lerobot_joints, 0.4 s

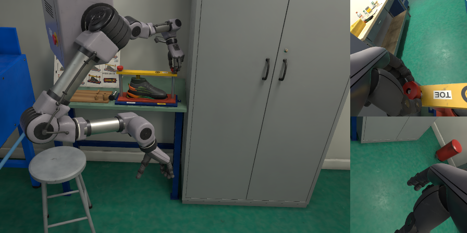R joints -50 6 130 0 -60 0, 142 -299 883, -28 -9 -96, 96 6 -29, 96, tips 15 -12 123, 26 105 124, 5 106 125, -16 106 122, -40 102 103. L joints 56 17 32 45 -98 -103, 598 348 994, 0 0 -100, 1 100 0, 31, tips 17 -23 124, 22 -69 125, 5 -70 125, -12 -42 56, -28 -39 51. Torso joints 599. Base. Camera -267 -1127 1691, 44 74 -51, 87 -50 4
{"right_j1.pos": -50.4, "right_j2.pos": 6.1, "right_j3.pos": 130.3, "right_j4.pos": 0.0, "right_j5.pos": -59.6, "right_j6.pos": 0.0, "right_grip.pos": 100, "right_thumb_x.pos": 15.0, "right_thumb_y.pos": -12.1, "right_thumb_z.pos": 123.1, "right_index_x.pos": 25.9, "right_index_y.pos": 105.4, "right_index_z.pos": 124.4, "right_middle_x.pos": 5.0, "right_middle_y.pos": 106.3, "right_middle_z.pos": 125.3, "right_ring_x.pos": -16.1, "right_ring_y.pos": 106.2, "right_ring_z.pos": 121.7, "right_little_x.pos": -39.7, "right_little_y.pos": 102.0, "right_little_z.pos": 103.2, "left_j1.pos": 55.9, "left_j2.pos": 16.9, "left_j3.pos": 31.8, "left_j4.pos": 45.5, "left_j5.pos": -97.9, "left_j6.pos": -102.6, "left_grip.pos": 33, "left_thumb_x.pos": 17.4, "left_thumb_y.pos": -23.0, "left_thumb_z.pos": 124.1, "left_index_x.pos": 22.4, "left_index_y.pos": -68.8, "left_index_z.pos": 124.9, "left_middle_x.pos": 5.0, "left_middle_y.pos": -70.2, "left_middle_z.pos": 124.9, "left_ring_x.pos": -11.7, "left_ring_y.pos": -41.9, "left_ring_z.pos": 56.3, "left_little_x.pos": -27.6, "left_little_y.pos": -39.4, "left_little_z.pos": 51.4, "t1.pos": 599.3, "forward.pos": 0.0, "left.pos": 0.0, "turn_left.pos": 0.0}

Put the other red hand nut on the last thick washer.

{"right_j1.pos": -50.3, "right_j2.pos": 6.1, "right_j3.pos": 130.3, "right_j4.pos": 0.0, "right_j5.pos": -59.6, "right_j6.pos": 0.0, "right_grip.pos": 100, "right_thumb_x.pos": 15.0, "right_thumb_y.pos": -12.0, "right_thumb_z.pos": 123.1, "right_index_x.pos": 25.9, "right_index_y.pos": 105.4, "right_index_z.pos": 124.4, "right_middle_x.pos": 5.0, "right_middle_y.pos": 106.3, "right_middle_z.pos": 125.3, "right_ring_x.pos": -16.1, "right_ring_y.pos": 106.2, "right_ring_z.pos": 121.8, "right_little_x.pos": -39.7, "right_little_y.pos": 102.0, "right_little_z.pos": 103.2, "left_j1.pos": 43.2, "left_j2.pos": 19.0, "left_j3.pos": 54.6, "left_j4.pos": 50.9, "left_j5.pos": -94.3, "left_j6.pos": -80.7, "left_grip.pos": 44, "left_thumb_x.pos": 15.3, "left_thumb_y.pos": -16.1, "left_thumb_z.pos": 124.3, "left_index_x.pos": 23.6, "left_index_y.pos": -77.1, "left_index_z.pos": 124.9, "left_middle_x.pos": 5.0, "left_middle_y.pos": -76.5, "left_middle_z.pos": 124.9, "left_ring_x.pos": -11.6, "left_ring_y.pos": -40.7, "left_ring_z.pos": 59.6, "left_little_x.pos": -27.5, "left_little_y.pos": -38.2, "left_little_z.pos": 54.6, "t1.pos": 599.3, "forward.pos": 0.0, "left.pos": -0.2, "turn_left.pos": 0.0}
